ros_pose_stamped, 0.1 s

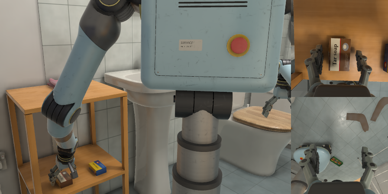R 486 -406 694, 0 0 -100, 0 -100 0, 104. L 287 570 421, 29 30 -91, 71 -71 -1, 84. Camera -648 70 1075, 96 12 -26, 13 -99 0
right_pose: {position: {x: 0.4858, y: -0.4061, z: 0.6943}, orientation: {x: 1.000, y: 0.000, z: 0.000, w: 0.000}}
right_gripper: {position: 0.1040}
left_pose: {position: {x: 0.2868, y: 0.5698, z: 0.4214}, orientation: {x: -0.902, y: -0.373, z: -0.197, w: 0.086}}
left_gripper: {position: 0.0837}

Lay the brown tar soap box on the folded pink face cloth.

right_pose: {position: {x: 0.4860, y: -0.4060, z: 0.6942}, orientation: {x: 1.000, y: 0.000, z: 0.000, w: 0.000}}
left_pose: {position: {x: 0.2868, y: 0.5697, z: 0.4221}, orientation: {x: -0.902, y: -0.373, z: -0.197, w: 0.087}}
left_gripper: {position: 0.0497}
